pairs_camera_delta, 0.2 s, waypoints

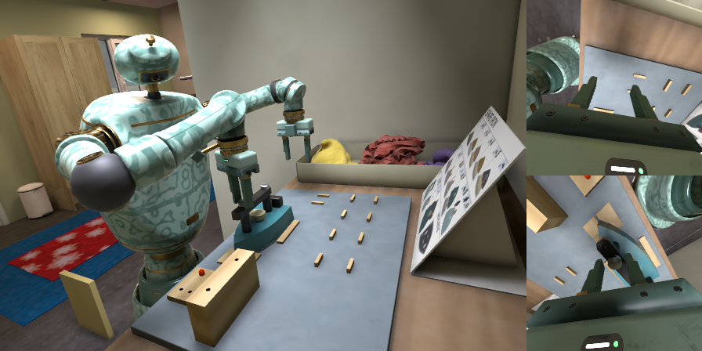R -49 59 724, 14 94 32, -61 -18 77, 38. L 115 -64 1016, 12 94 32, 88 5 -48, 60. Base. Camera 1226, -13 -94 -31

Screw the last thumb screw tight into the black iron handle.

R: position x=+0 y=-3 z=+0 rotation rx=-3.3 ry=-24.0 rz=-8.0 | L: position x=+0 y=+0 z=+0 | base forward=+0 left=+0 turn_left=+0.0
